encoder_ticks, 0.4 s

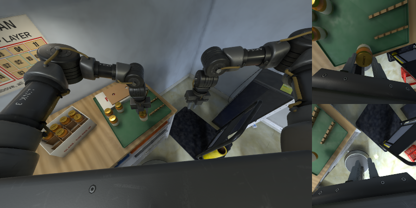R joints 98 37 -107 122 -76 -1 -6, 441 -240 221, 0 0 -100, 0 -100 0, 22. L joints 90 6 -110 98 -70 -2 4, 469 52 154, 0 0 -100, 4 -100 0, 45. Torso joints 821. Base. Head -5 55. Camera 123 -6 726, 57 -5 -82, -8 -100 0
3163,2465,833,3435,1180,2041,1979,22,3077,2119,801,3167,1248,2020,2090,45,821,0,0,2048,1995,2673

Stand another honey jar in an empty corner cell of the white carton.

3160,2463,832,3434,1181,2038,1980,22,3184,2228,765,3295,1277,2074,2111,34,823,0,0,2048,1995,2673
